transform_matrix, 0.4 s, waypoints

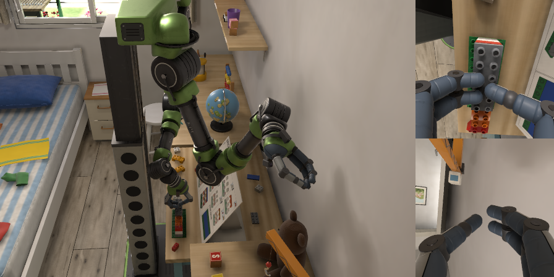R 384 -636 678, 41 -86 -30, 85 48 -20, 6, tips 0 -12 146, 12 11 147, -12 11 147. L 72 -148 78, 0 -1 -100, 100 -3 0, 1, tips 0 9 127, 12 -9 129, -12 -9 129. Base. Camera 73 -1266 1305, 9 79 -61, 100 -9 2
right matrix: -0.318 0.855 0.410 0.384 0.170 0.477 -0.862 -0.636 -0.933 -0.204 -0.298 0.678; gripper: 0.006; thumb: 0.000 -0.012 0.146; index: 0.012 0.011 0.147; middle: -0.012 0.011 0.147
left matrix: 0.028 1.000 0.000 0.072 1.000 -0.028 -0.007 -0.148 -0.007 0.000 -1.000 0.078; gripper: 0.001; thumb: 0.000 0.009 0.127; index: 0.012 -0.009 0.129; middle: -0.012 -0.009 0.129
base: 0.000 0.000 0.000

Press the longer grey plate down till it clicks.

right matrix: -0.318 0.855 0.410 0.384 0.170 0.477 -0.862 -0.636 -0.933 -0.205 -0.297 0.678
left matrix: 0.028 1.000 0.000 0.072 1.000 -0.028 -0.008 -0.147 -0.008 0.000 -1.000 0.059; gripper: 0.006; thumb: 0.000 0.012 0.130; index: 0.012 -0.011 0.131; middle: -0.012 -0.011 0.131
